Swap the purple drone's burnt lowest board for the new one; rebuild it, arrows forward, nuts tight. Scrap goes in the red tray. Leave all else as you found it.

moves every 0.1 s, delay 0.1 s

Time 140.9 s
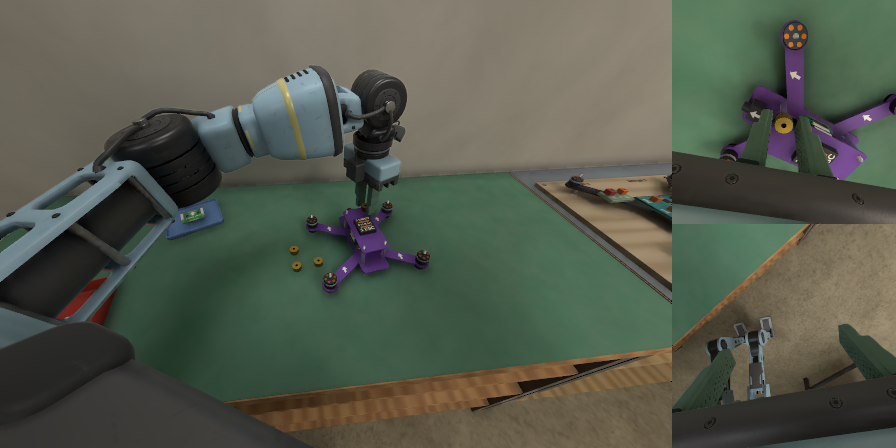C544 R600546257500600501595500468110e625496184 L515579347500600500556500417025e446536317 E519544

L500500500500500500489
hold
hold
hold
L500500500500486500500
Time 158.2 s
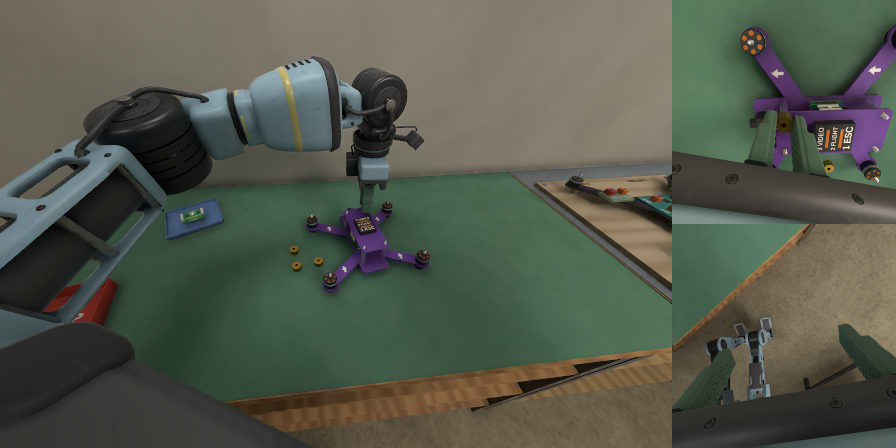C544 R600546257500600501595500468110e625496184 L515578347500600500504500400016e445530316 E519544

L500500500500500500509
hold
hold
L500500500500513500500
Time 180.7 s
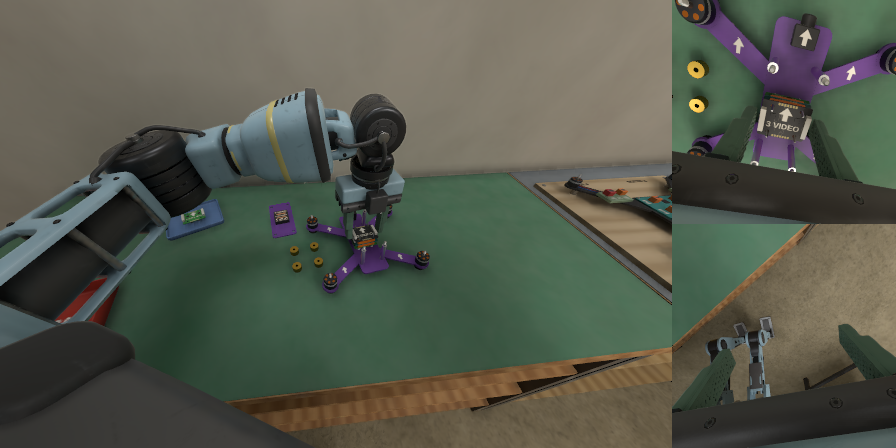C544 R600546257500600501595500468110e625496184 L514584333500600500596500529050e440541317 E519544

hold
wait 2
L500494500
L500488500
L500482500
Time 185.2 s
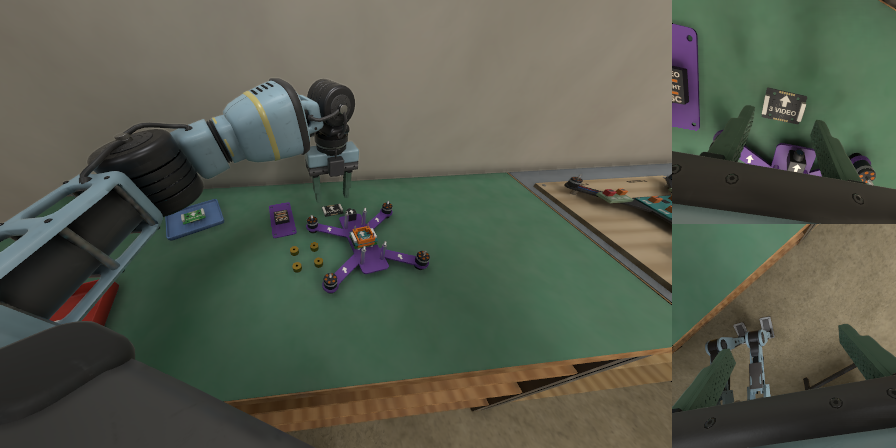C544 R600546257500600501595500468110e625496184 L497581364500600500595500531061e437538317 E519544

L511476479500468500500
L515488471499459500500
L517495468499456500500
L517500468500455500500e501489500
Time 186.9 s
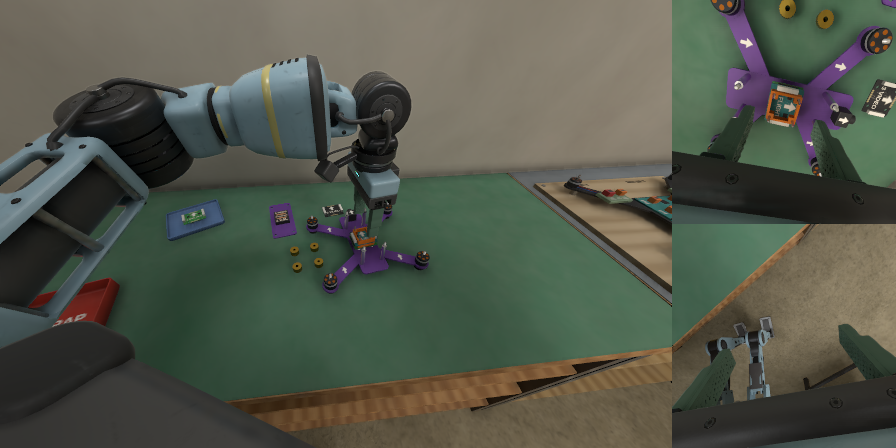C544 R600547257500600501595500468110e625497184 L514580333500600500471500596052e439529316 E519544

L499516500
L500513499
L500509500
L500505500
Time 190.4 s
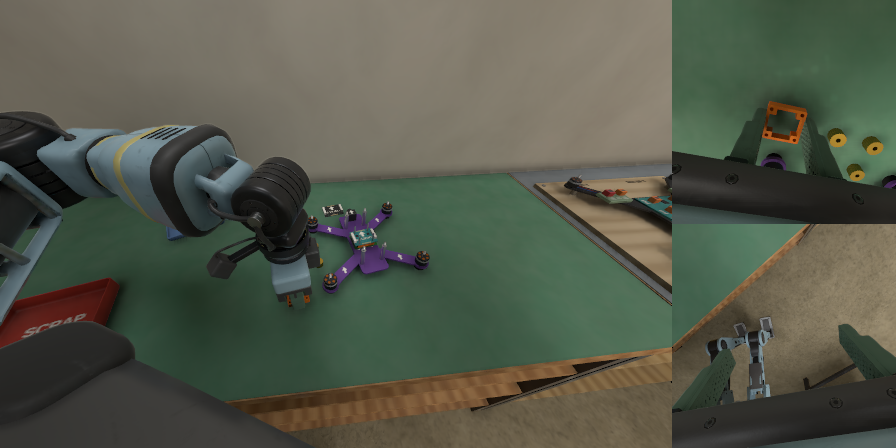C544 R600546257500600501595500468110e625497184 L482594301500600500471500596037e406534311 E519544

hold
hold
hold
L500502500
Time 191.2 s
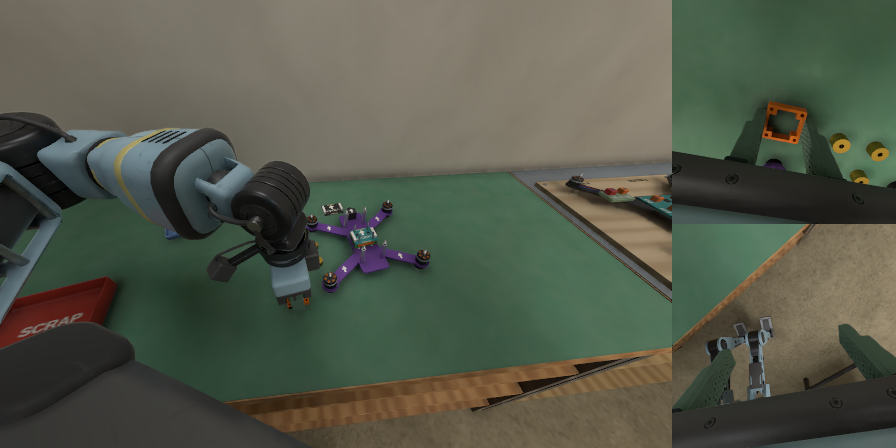C544 R600545257500600501595500468110e625496184 L482594301500600500471500596037e406534311 E519544

L500500500
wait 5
L500500500500500500511
hold
hold
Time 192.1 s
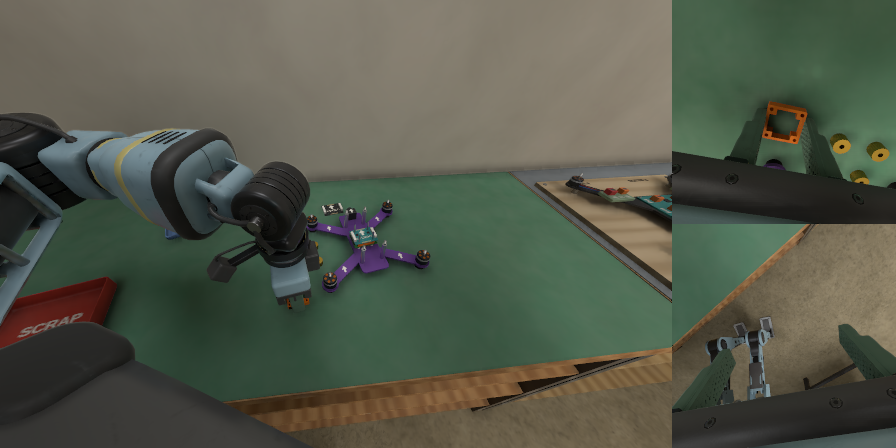C544 R600545257500600501595500468110e625496184 L482594301500600500471500596047e406534311 E519544

hold
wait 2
L500487501500500500517
L500473501
L500461500
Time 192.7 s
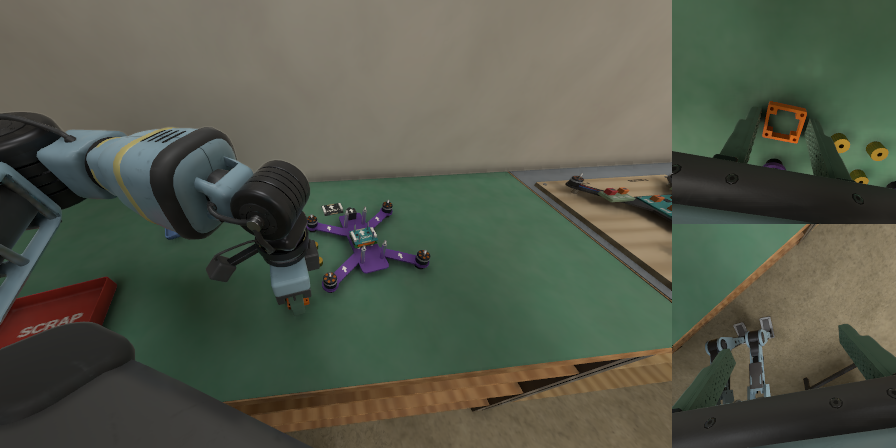C544 R600545257500600501595500468110e625496184 L482590301500600500471500596059e406531311 E519544

L502457501500503500500
L513464512500519500500
L525477524500536501500e525491507
L532490531500545501500e532496509
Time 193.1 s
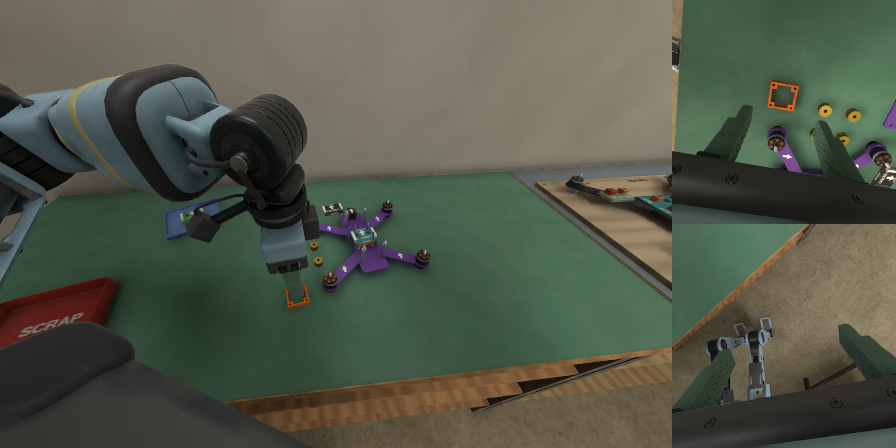C544 R600545257500600501595500468110e625496184 L486575305500600500490500599065e411525312 E519544

L534497533500547500500
L535500534500548499500
L535501534500548499500
L534502533501546499500
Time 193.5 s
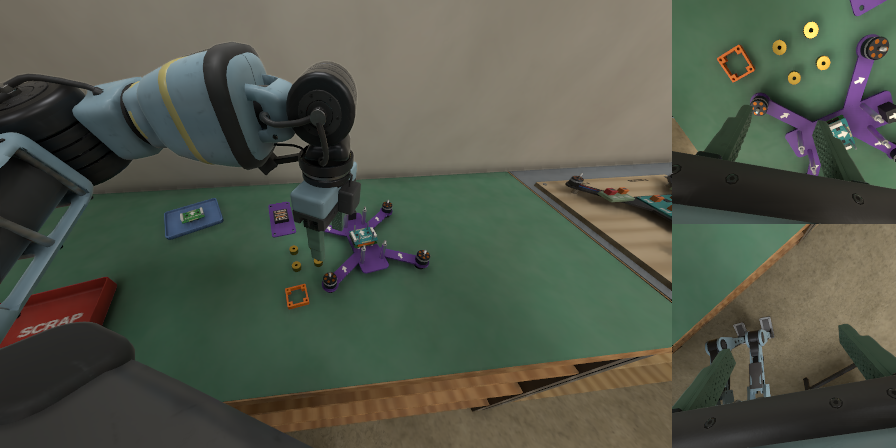C544 R600545257500600501595500468110e625496184 L500573319500600499556501583065e426528315 E519544

L533503532501544499500
L526507525501537500500e529503501
L517510517501527500500
L508507509501515499500
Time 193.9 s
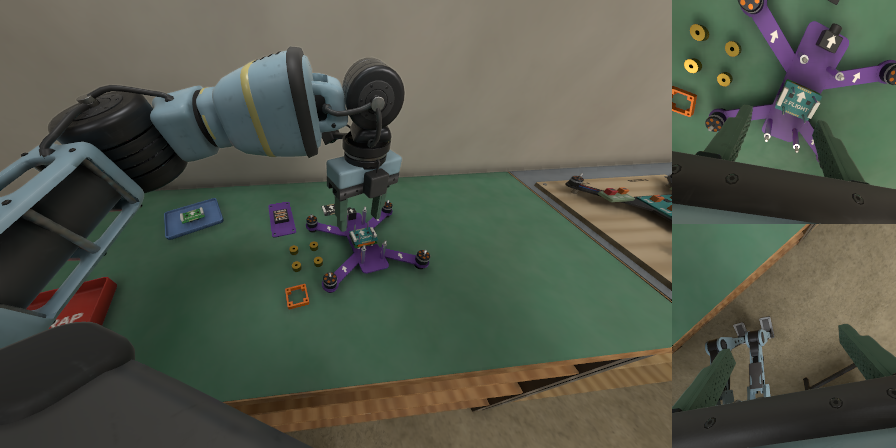C544 R600545257500600501595500468110e625496184 L512575331499600500593501538065e439530316 E519544

L503503503
hold
L500500500
L500501500
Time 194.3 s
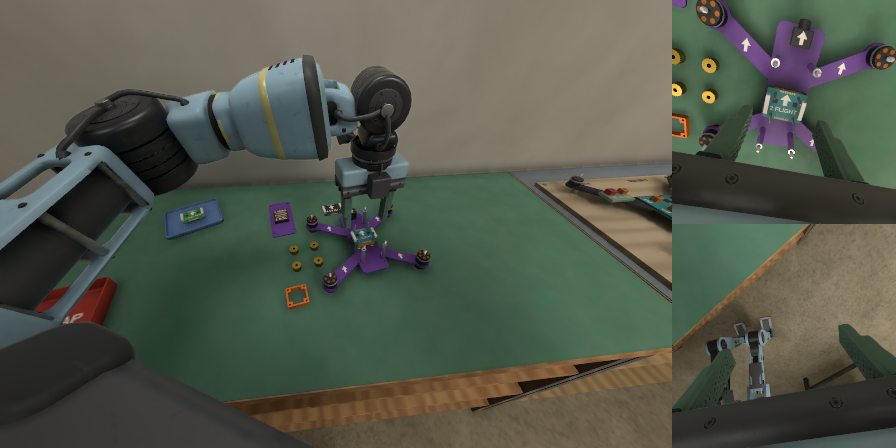C544 R600545257500600501595500468110e625496184 L514576333500600500596500530065e439531317 E519544

L500507500
L500515500
L500519500
L500519500
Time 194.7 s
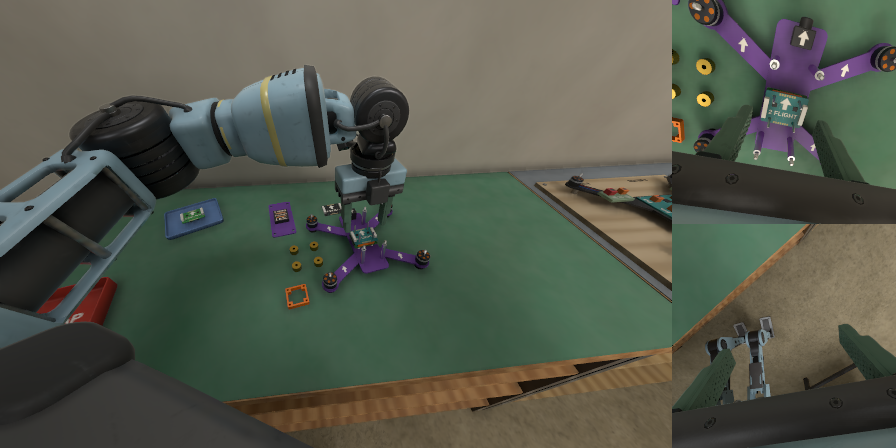C544 R600545257500600501595500468110e625496184 L514581333500600500595500530065e439533317 E519544

L500515500
L500511500
L500506500
hold
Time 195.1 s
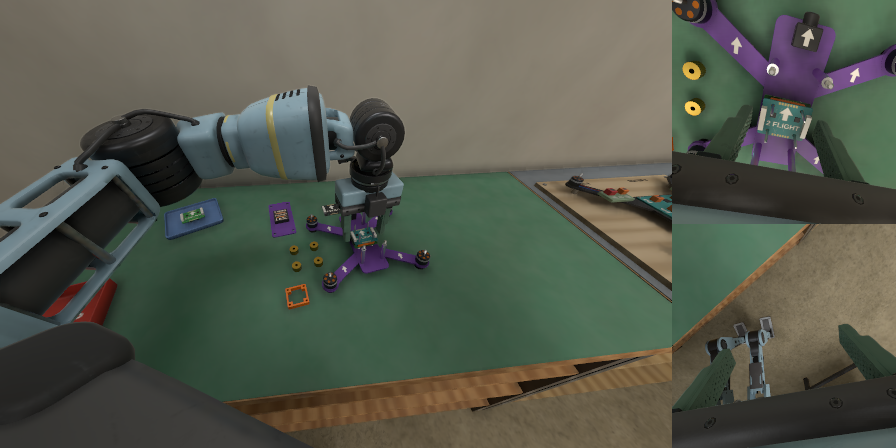C544 R600545257500600501595500468110e625496184 L514586333500600500595500530065e439536317 E519544

hold
L500499501500500500483
hold
L501500500
hold
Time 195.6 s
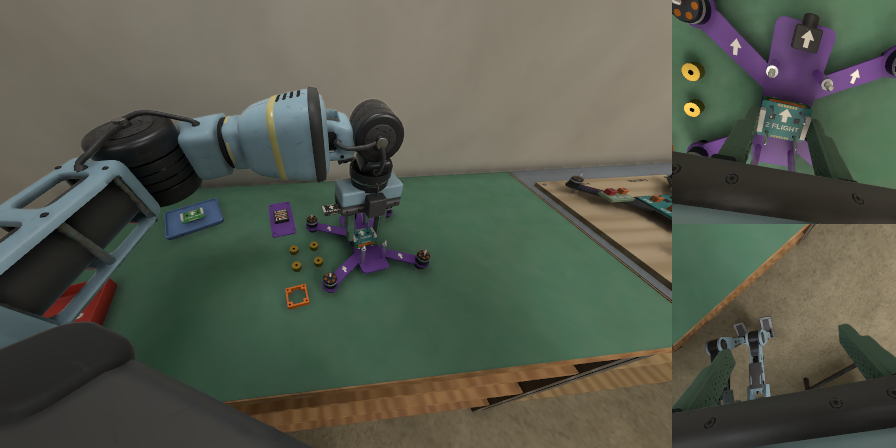C544 R600545257500600501595500468110e625496184 L514586333500600500595500530050e439536317 E519544

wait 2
L500495500
L500489500
L500485500
L500485499
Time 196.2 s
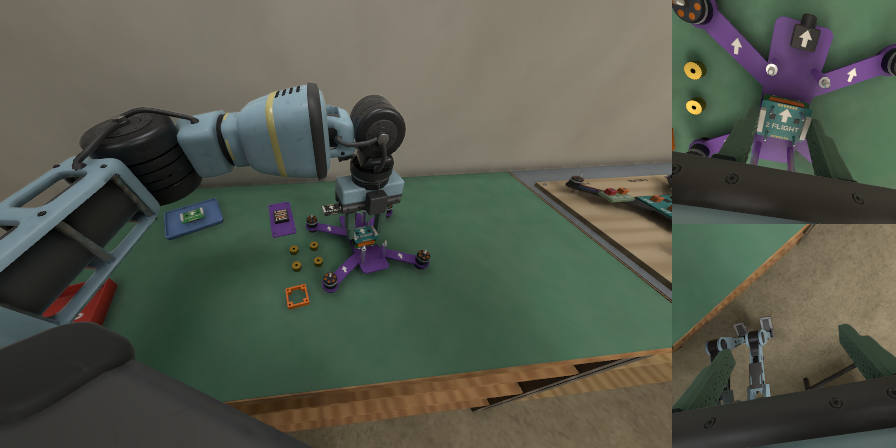C544 R600545257500600501595500468110e625496184 L514583333500600500595500530050e439534317 E519544

L500483499
L501479497
L504481482
L509487465
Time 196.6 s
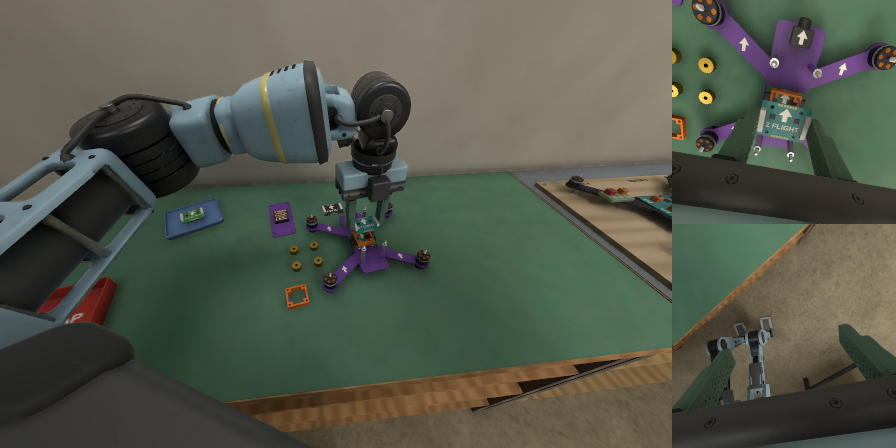C544 R600545257500600501595500468110e625496184 L514575332500600500595500530050e440530316 E519544

L512493454
L513497451e512494498
L513501450e516492497
L512506453499500501500
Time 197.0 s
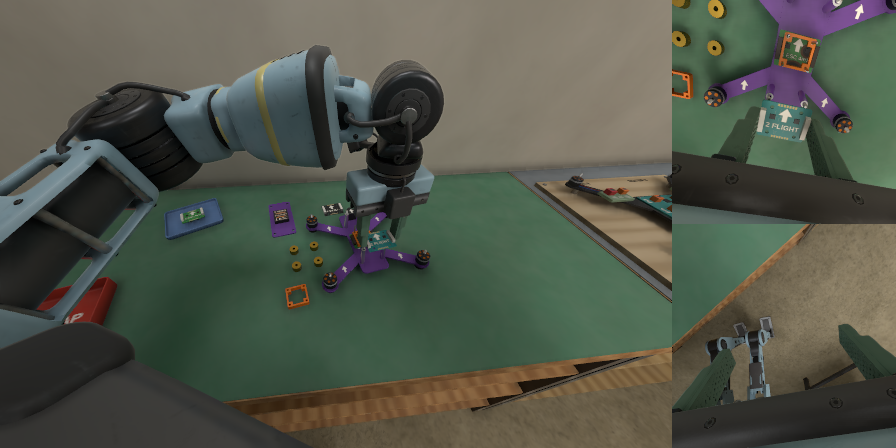C544 R600545257500600501595500468110e625496184 L520572312500600501595500530050e444527316 E519544

L509520465
L505535480
L502540492
L501536498
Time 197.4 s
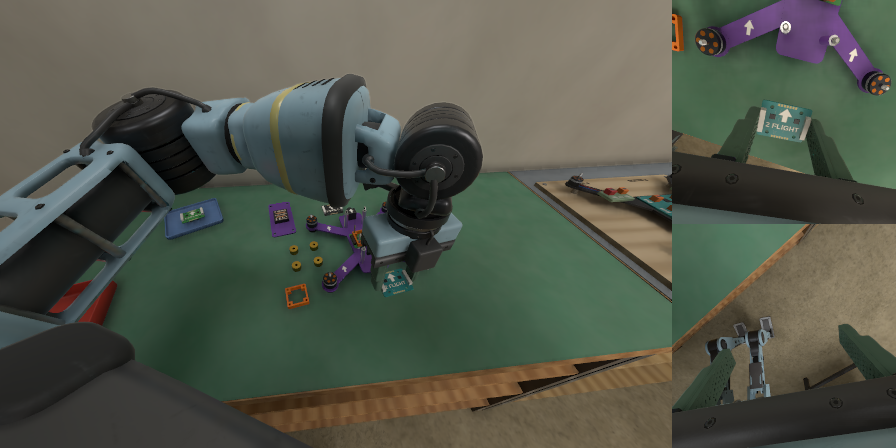C544 R600545257500600501595500468110e625496184 L523583299499600500595501530050e449533316 E519544

L500527499
L500517500
hold
L500502500
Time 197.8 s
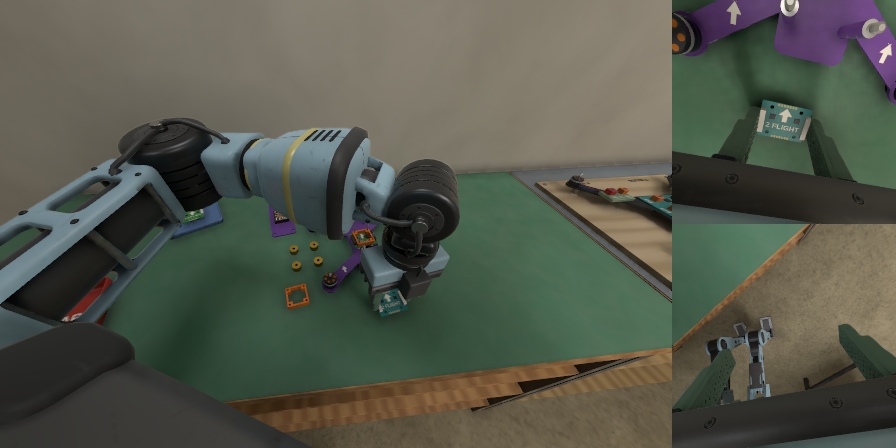C544 R600545257500600501595500468110e625496184 L524593299499600500596501530050e449537316 E519544

hold
L500500500
hold
L500501500
L500503500
L500504500
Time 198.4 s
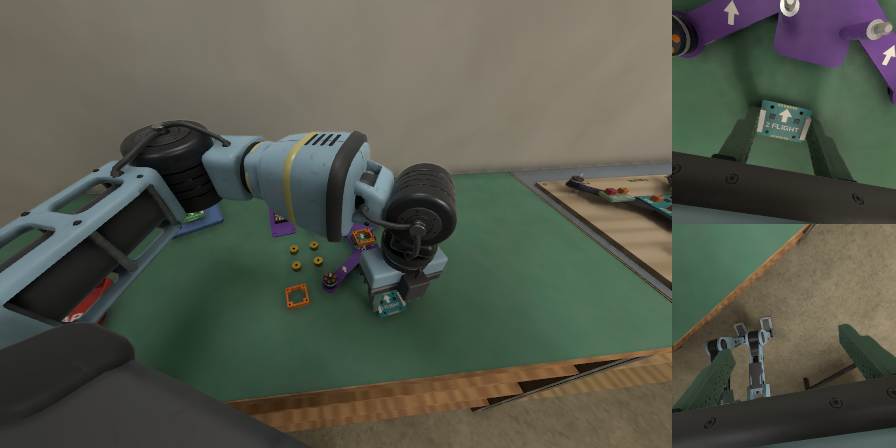C544 R600545257500600501595500468110e625496184 L524594299499600500596501530050e449538316 E519544

L500504500
L500500500
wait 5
L500500500500500500511
hold
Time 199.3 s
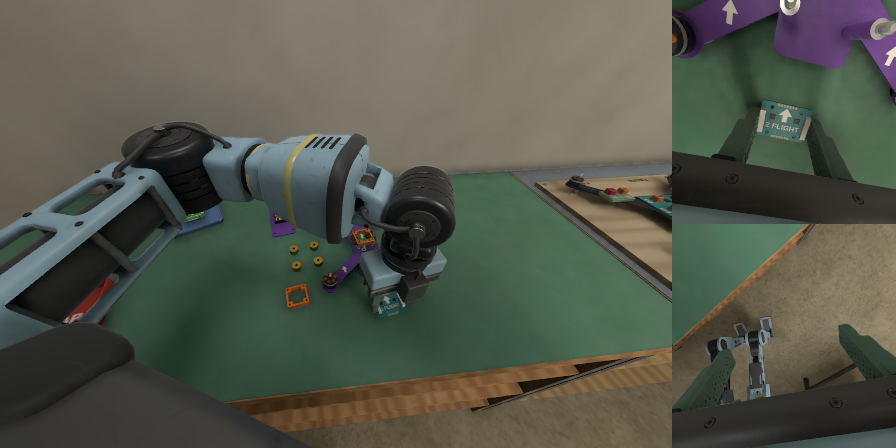C544 R600545257500600501595500468110e625496184 L524594299499600500596501530050e449538316 E519544

hold
hold
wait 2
L500488500
L500474500
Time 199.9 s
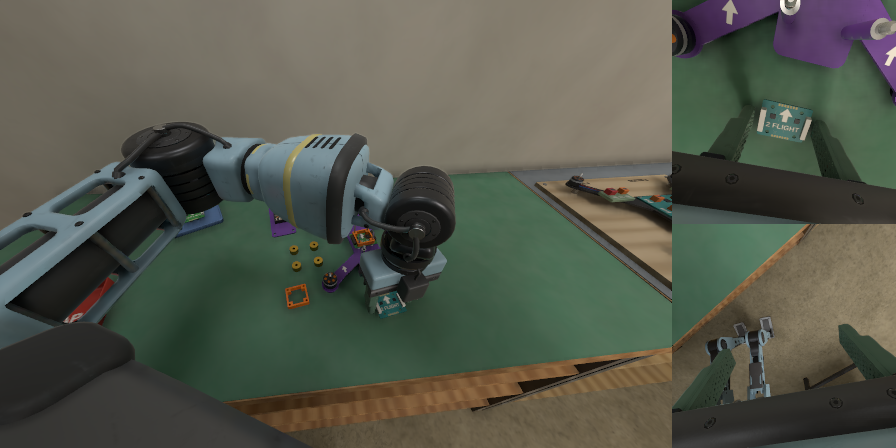C544 R600545257500600501595500468110e625496184 L523594299499600500596501530061e449537316 E519544

L500462500
L499458502500498500500
L497465512500484500500
L494477523500468500500
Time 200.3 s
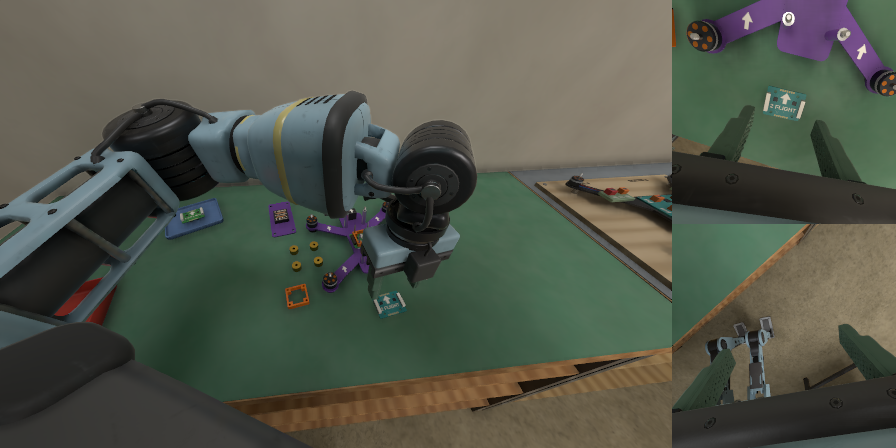C544 R600545257500600501595500468110e625496184 L523578300500600500594500533061e448529316 E519544

L492487532500457500500
L490495537500452500500e487492500
L490500539500451501500e487494500
L490501539500451501500e491496500
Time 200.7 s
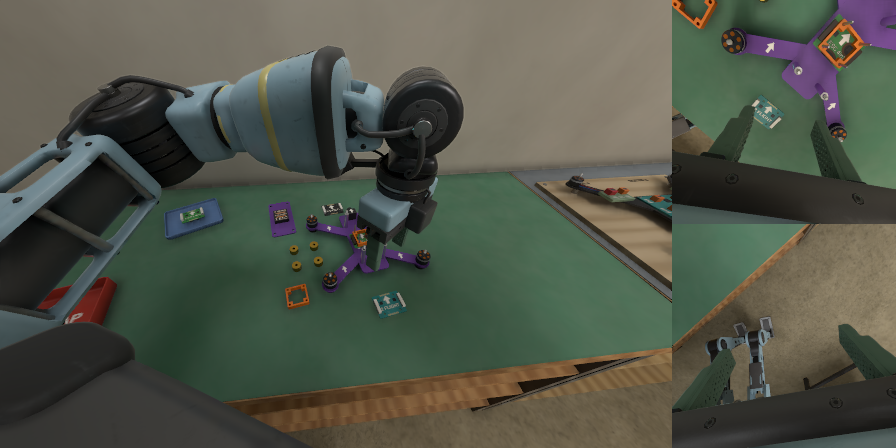C544 R600545257500600501595500468110e625496184 L519573314500600500555500584061e442526315 E519544

L490502539500452500500
L491503536500455500500
L493506528500463500500
L495509518501473500500
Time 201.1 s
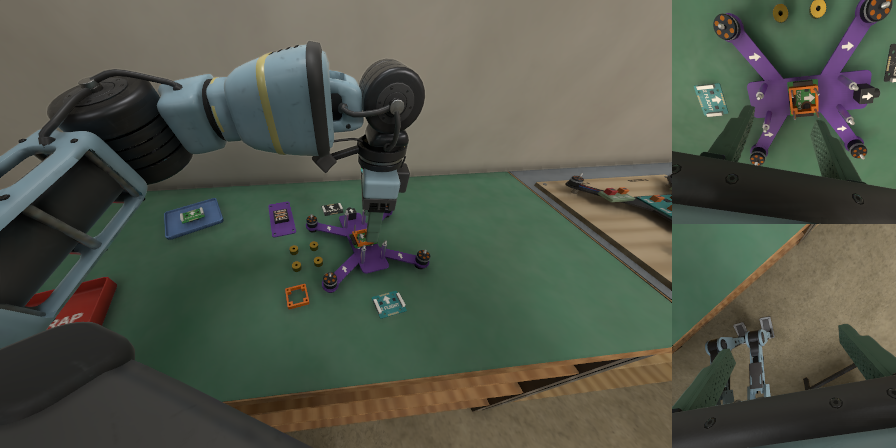C544 R600545257500600501595500468110e625496184 L515574330500600499489501599061e440526316 E519544

L498506509501486500500
hold
L500500500
L500500499500500500500
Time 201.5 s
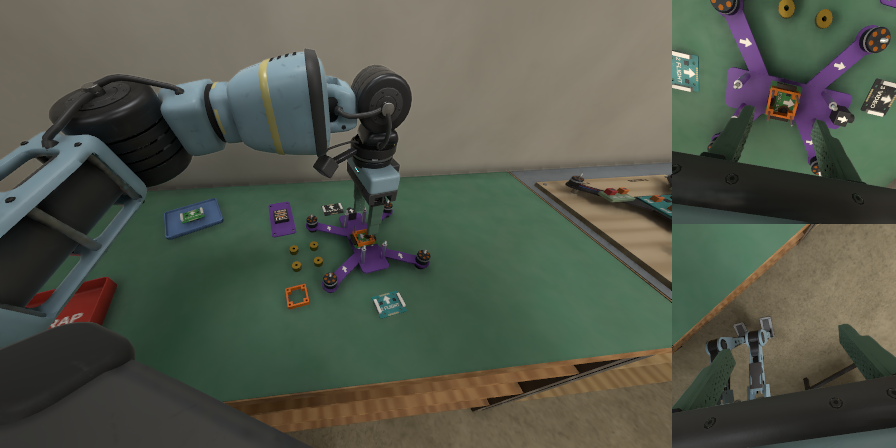C544 R600545257500600501595500468110e625496184 L514576333500600500471500596061e439527316 E519544

hold
hold
L500510500500500500492
L500520499
L499525499
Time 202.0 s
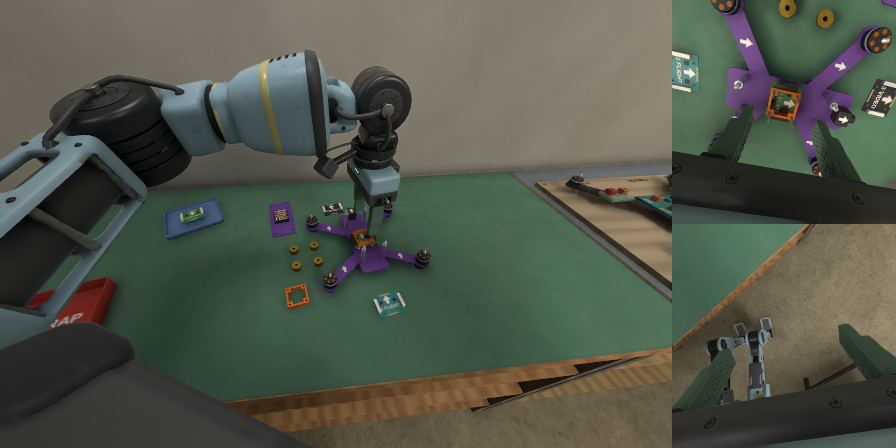C544 R600545257500600501595500468110e625496184 L514579333500600500470500595053e439529316 E519544

L500523500
L500517499
L500511499
L500506500
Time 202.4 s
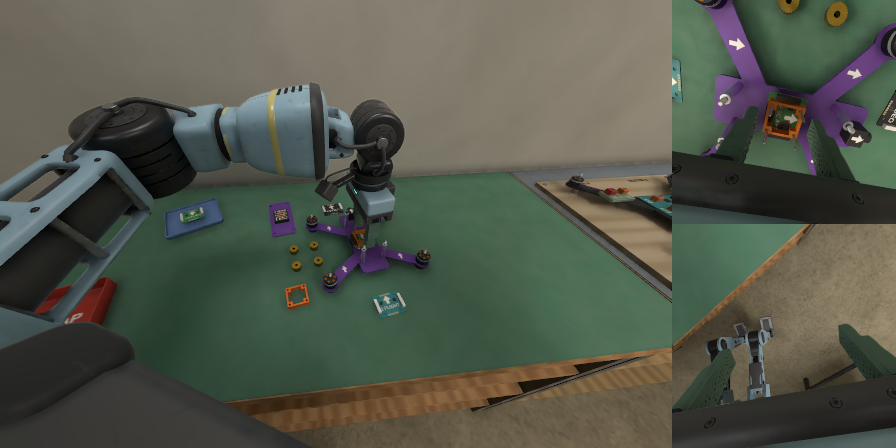C544 R600545257500600501595500468110e625496184 L514587333500600500470500595053e438533317 E519544

hold
hold
hold
L500500500500500500483
hold
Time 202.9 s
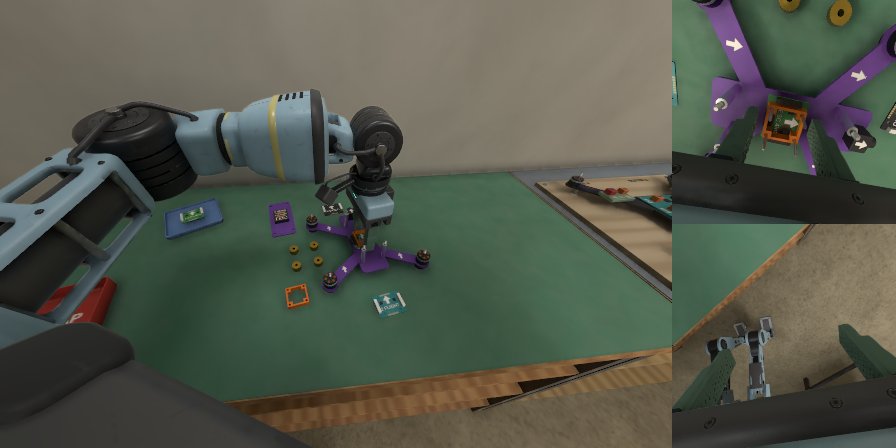C544 R600545257500600501595500468110e625496184 L514588333500600500470500595053e438533317 E519544

hold
L500500500500500500497
hold
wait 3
L500494500
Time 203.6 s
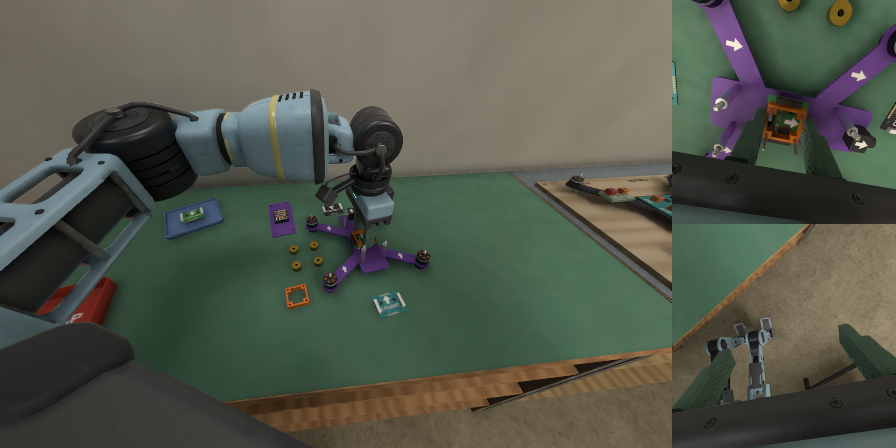C544 R600545257500600501595500468110e625496184 L514588333500600500470500595037e438533317 E519544

L500489500
L500487500
L500487500500500501500
L500487500
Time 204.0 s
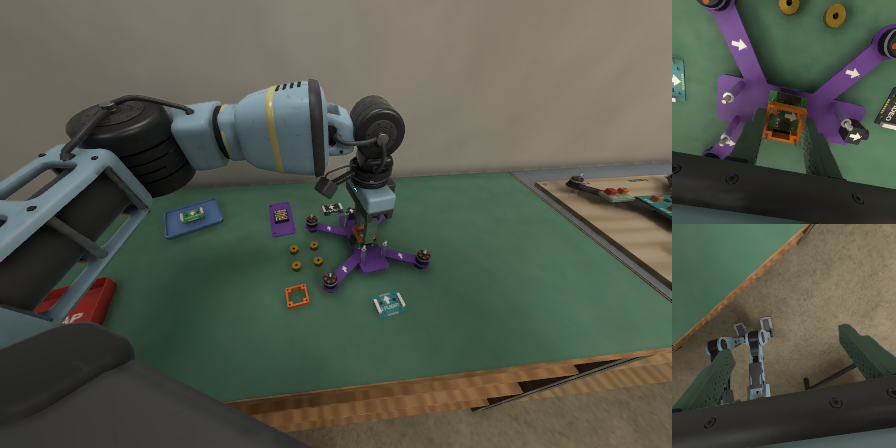C544 R600545257500600501595500468110e625496184 L514583333500600500470500595037e439531316 E519544

L500486500e501489498
L500482500
L504478501
L518482505
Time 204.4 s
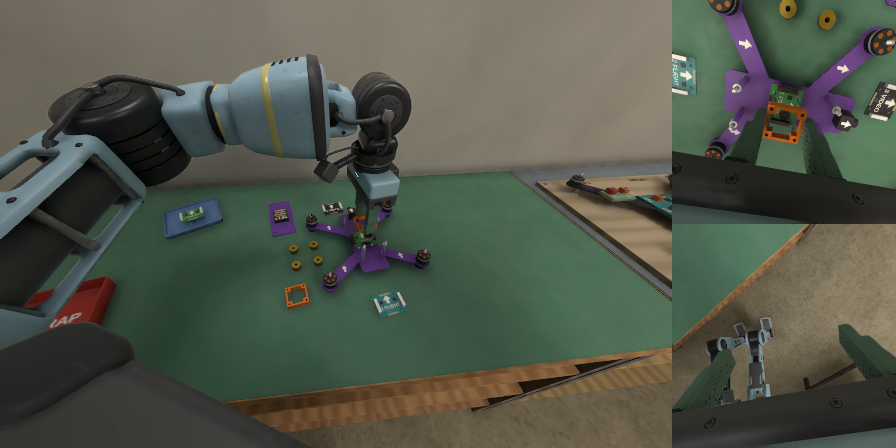C544 R600545257500600501595500468110e625496184 L514575333500600500470500595037e440525316 E519544

L534489510
L544498511
L544507511
L529524508
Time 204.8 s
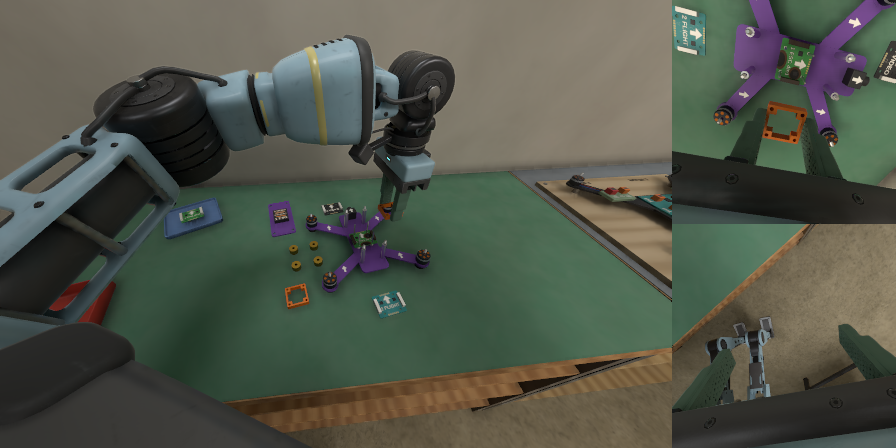C544 R600545257500600501595500468110e625496184 L531573338499600500470500595037e459526313 E519544

L513538504
L503540502
L501533501
L500523500
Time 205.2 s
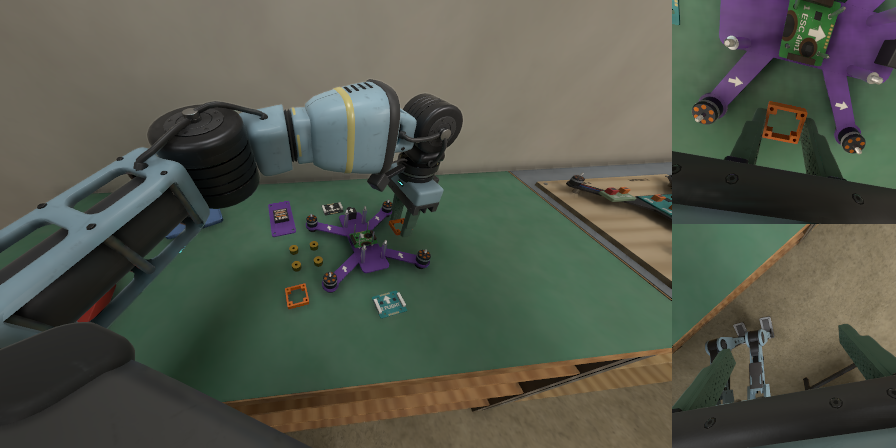C544 R600545257500600501595500468110e625496183 L534588339499600500470500595037e462534313 E519544

L500515499
L500507500
hold
hold
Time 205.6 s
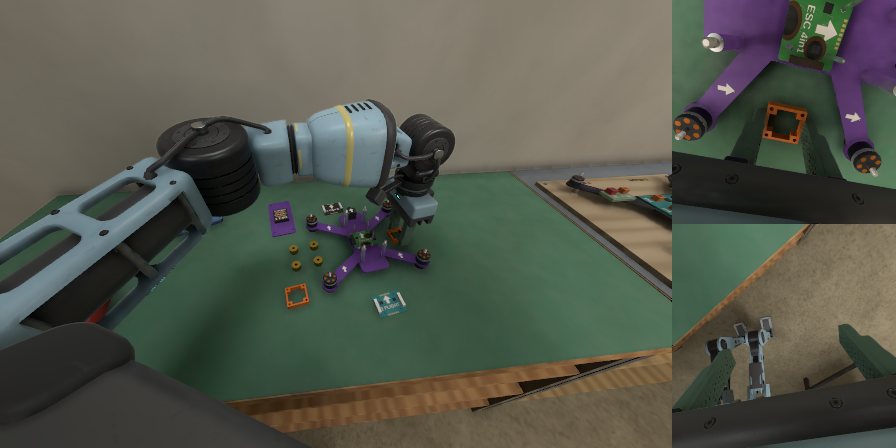C544 R600545257500600501595500468110e625496184 L534593339500600500470500595037e462536313 E519544

L500500500
hold
L500502500
L500503500
L500504500
L500504500
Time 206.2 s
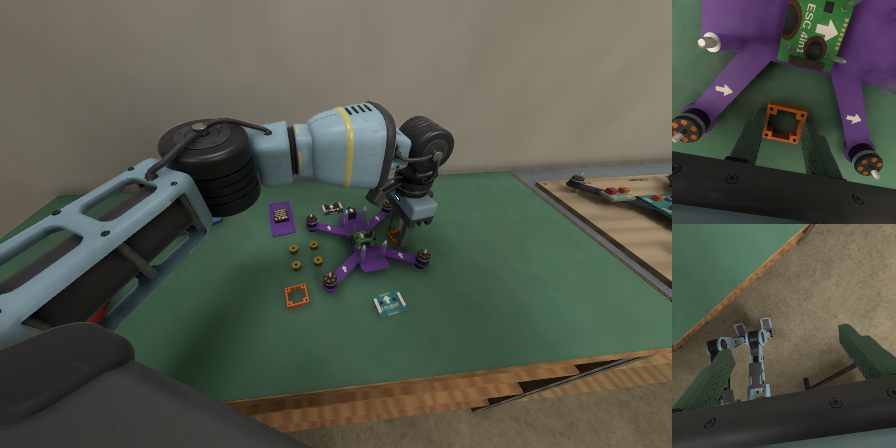C544 R600545257500600501595500468110e625496184 L534594339499600500470500595037e462536313 E519544

L500504500
L500500500
hold
hold
hold
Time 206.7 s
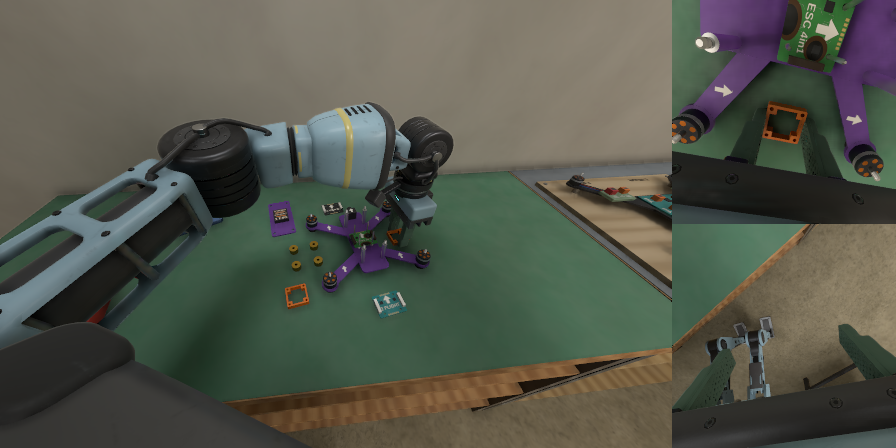C544 R600545257500600501595500468110e625496184 L534594339500600500470500595037e462536313 E519544

hold
hold
L500500500500500500511
hold
hold
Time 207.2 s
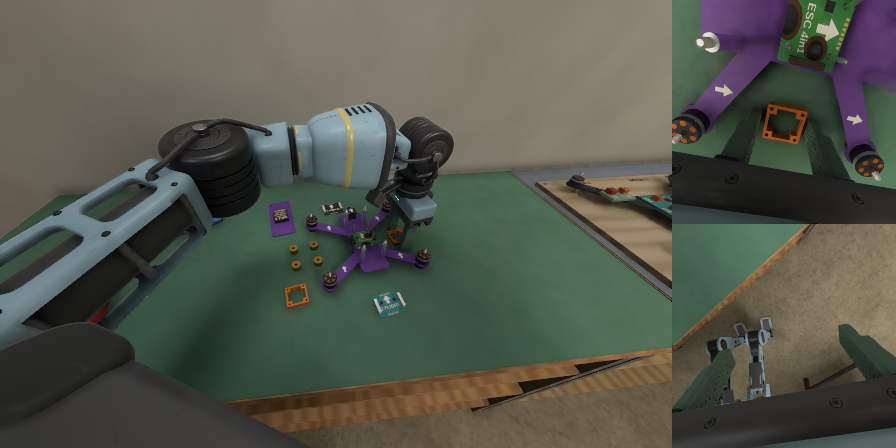C544 R600545257500600501595500468110e625496184 L534594339500600500470500595048e462536313 E519544

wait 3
L500488500500500500517
L500475500
L500464500
L499461500500502500500
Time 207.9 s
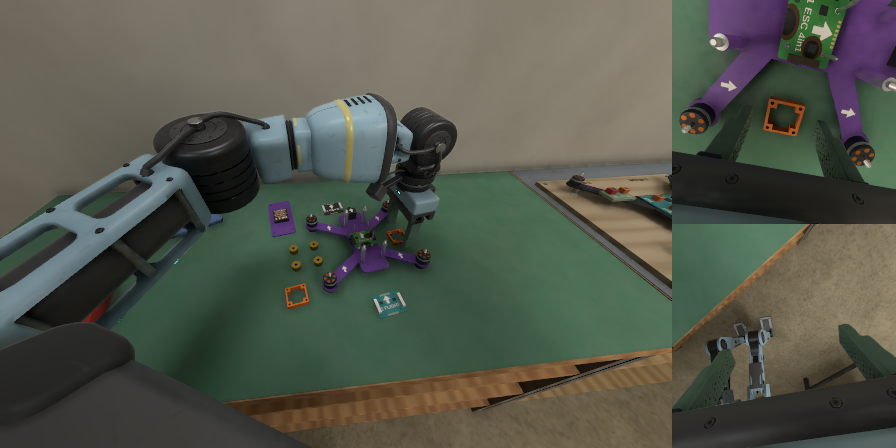C544 R600545257500600501595500468110e625496183 L534587339500600500470500595065e462532313 E519544

L496466499500512500500
L492476497500524500500
L484486496500536500500
L478493495500544499500
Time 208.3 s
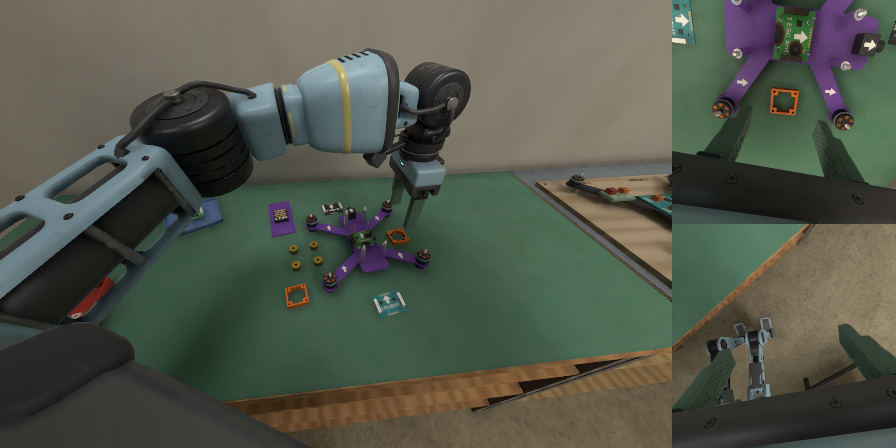C544 R600545257500600501595500468110e625496184 L532574338500600501495499600065e458527313 E519544

L476497494500547499500
L476500494500548500500
L476501493500548500500
L476503493500548500500
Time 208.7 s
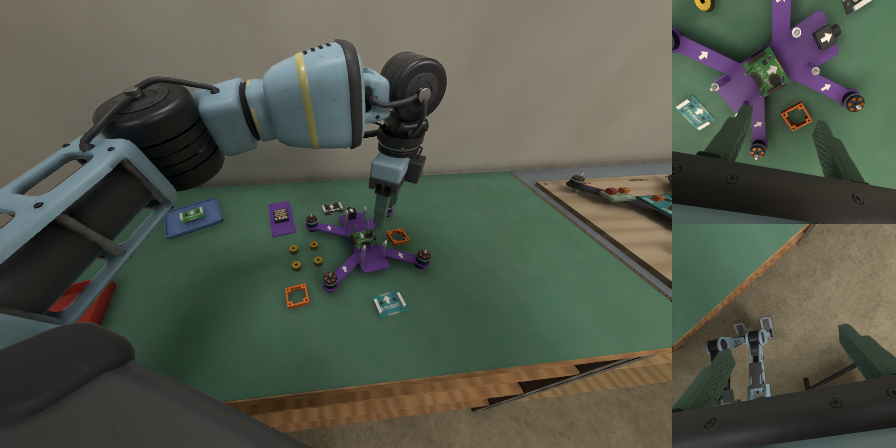C544 R600545257500600501595500468110e625496183 L522573335500600501561499579065e446528316 E519544

L480506495500543500500e481504503
L486509497500536501500e487504502
L493506498500521500500e493503501
L498502499499507500500
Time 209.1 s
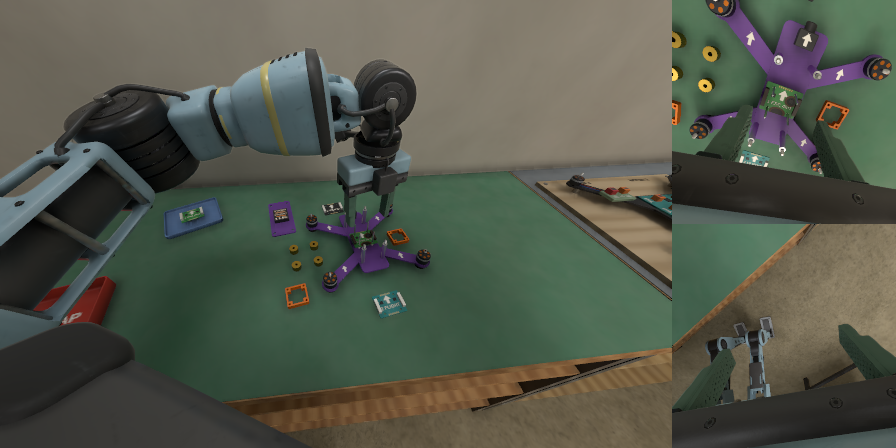C544 R600545257500600501595500468110e625496183 L514575333500600501595500532065e439530316 E519544

hold
L500500500500500500500
L500500500
hold
